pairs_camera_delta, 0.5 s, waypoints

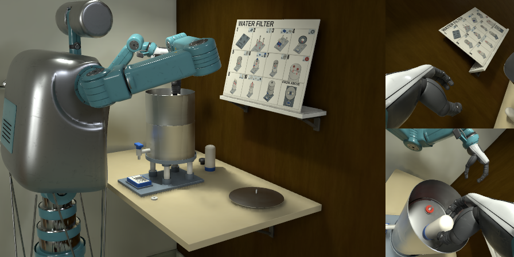R -64 -123 1698, -1 97 23, 3 -23 97, 47, tips 15 16 124, 24 77 126, 7 77 125. L -54 -242 1921, 49 84 22, -87 49 7, 46, tips 15 -16 124, 24 -77 125, 6 -78 126. Base. Camera 618, 1 -97 -23

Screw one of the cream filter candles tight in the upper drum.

R: position x=+0 y=+2 z=-1 rotation rx=-0.1 ry=+0.2 rz=+0.2 grip=+1 thumb thumb_x=+0 thumb_y=+0 thumb_z=+0 index index_x=+0 index_y=+1 index_z=+0 middle middle_x=+0 middle_y=+0 middle_z=+1 | L: position x=+0 y=+0 z=+0 grip=-1 thumb thumb_x=+0 thumb_y=+0 thumb_z=+0 index index_x=+0 index_y=+1 index_z=+0 | base forward=+0 left=+0 turn_left=+0.0
